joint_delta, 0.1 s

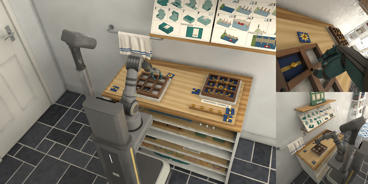R joints 5 25 22 107 -58 59 117, 498 2 82, 1 -1 -100, 40 -91 2, 24, tips 13 21 104, 18 58 105, 3 58 105. Torso joints 445. Base. Camera -837 -626 1341, 63 38 -68, 43 -90 -11

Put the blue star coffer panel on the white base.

R531599482348481466370499t500500500i500500500m500501500 B500500500
